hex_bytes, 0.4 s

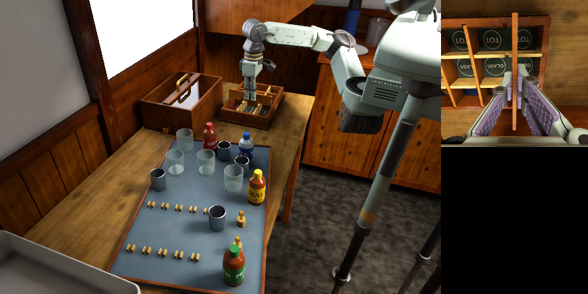R 115 562 1098, 0 100 -1, -39 -1 -92, 5. Base. Camera 665, 0 59 80, 100 1 0

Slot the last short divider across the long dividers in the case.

7F47918738018007D1FFF800800800
